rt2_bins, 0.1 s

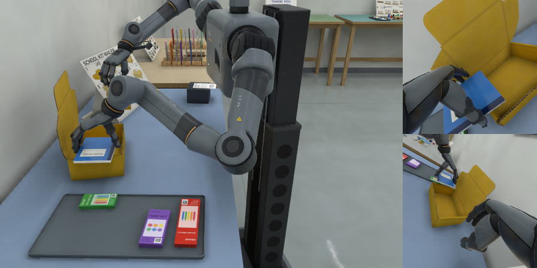R 466 -228 1055, 12 12 -99, 70 70 17, 40, tips 17 19 124, 26 75 125, 6 75 125, -15 75 121. L 523 137 979, 0 -10 -100, -98 21 -2, 96, tips 22 8 124, 30 -114 120, 6 -108 122, -18 -106 121. Base. Camera 407 1108 1470, -19 -88 -44, -98 21 0

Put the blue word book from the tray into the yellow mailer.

0 128 128 128 128 128 128 150 128 128 128 128 128 128 128 128 128 128 128 128 129 110 128 128 128 136 23 128 128 128 128 128 128 128 128 128 128 128 128 128 128 128
